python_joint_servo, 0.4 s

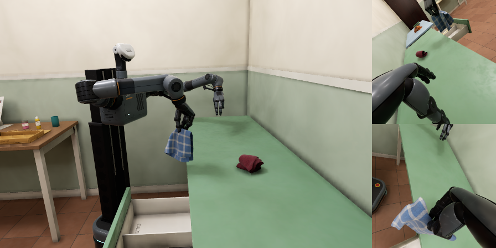R joints 83 82 -69 110 113 -71 -23, 541 -220 1010, -9 -24 -97, 36 90 -26, 0, tips 16 32 123, 24 49 124, 6 48 124, -14 43 56. L joints 25 79 -9 103 108 -78 -40, 538 352 975, 0 1 -100, -45 89 1, 92, tips 17 8 124, 29 -101 125, 6 -101 125, -13 -40 67. Torso joints 589. Base. Camera 1026 -1221 1338, -40 88 -26, 91 41 -4
right.servo_j([1.441, 1.436, -1.208, 1.923, 1.964, -1.246, -0.402])
right.gripper.move(0.000)
right.move_thumb(0.016, 0.032, 0.123)
right.move_index(0.024, 0.049, 0.124)
right.move_middle(0.006, 0.048, 0.124)
right.move_ring(-0.014, 0.043, 0.056)
left.servo_j([0.429, 1.384, -0.151, 1.796, 1.888, -1.359, -0.696])
left.gripper.move(0.092)
left.move_thumb(0.017, 0.008, 0.124)
left.move_index(0.029, -0.101, 0.125)
left.move_middle(0.006, -0.101, 0.125)
left.move_ring(-0.013, -0.040, 0.067)
torso.move(0.589)
base.move(0.000, 0.000, 0.000)

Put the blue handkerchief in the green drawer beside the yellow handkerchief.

right.servo_j([1.442, 1.436, -1.208, 1.925, 1.963, -1.246, -0.400])
right.move_thumb(0.018, 0.045, 0.119)
right.move_index(0.023, 0.041, 0.121)
right.move_middle(0.006, 0.042, 0.121)
right.move_ring(-0.013, 0.042, 0.057)
left.servo_j([0.429, 1.383, -0.152, 1.796, 1.887, -1.358, -0.696])
left.move_thumb(0.017, 0.007, 0.124)
left.move_index(0.028, -0.101, 0.125)
base.move(0.000, 0.000, -0.214)
